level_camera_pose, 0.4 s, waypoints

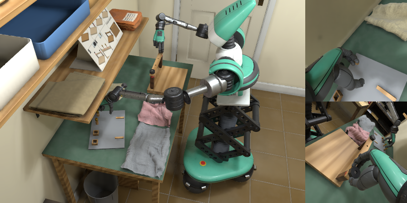R 66 1111 1756, 0 100 -1, -8 -1 -100, 29, tips 15 23 124, 24 66 125, 7 69 125, -10 40 59, -21 41 54. L -273 1220 1254, 0 100 0, 87 0 -49, 47, tips 15 -16 125, 23 -77 125, 6 -78 125, -10 -40 66, -21 -39 60. Base. Camera 1286, 0 67 74, 100 0 0
R516778689500600499492499400029t500500500i500500500m500500500r500500500l500500500 L432805564500600500587500451047t500500500i500500500m500500500r500500500l500500500 B500500500

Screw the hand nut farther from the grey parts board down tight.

R517777689500600499488499401014t501510498i499494499m499494498r500502498l500501499 L432805564500600500587500450047i501500500
